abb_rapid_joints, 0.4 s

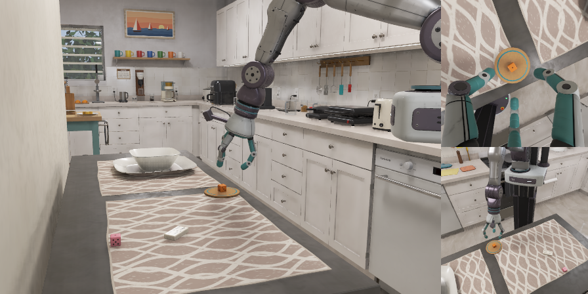R joints 2 59 96 5 96, 530 -11 92, 34 -1 -94, -12 -99 -3, 65, tips 0 -40 123, 34 20 123, -34 20 123. Torso joints 837. Camera 102 890 291, 44 -88 -16, -89 -45 0
MoveAbsJ [1.5,59.1,96.4,4.8,95.9], vmax, fine, tool0;
g_MoveTo 65.4;
Set_thumb [0.0,-39.8,123.2];
Set_index [34.0,19.6,122.9];
Set_middle [-33.9,19.6,122.9];
Set_torso [837.4];

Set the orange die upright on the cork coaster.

MoveAbsJ [1.6,57.2,98.2,5.2,95.8], vmax, fine, tool0;
g_MoveTo 69.7;
Set_thumb [0.0,-42.1,123.2];
Set_index [36.4,20.6,122.9];
Set_middle [-35.7,20.7,122.9];
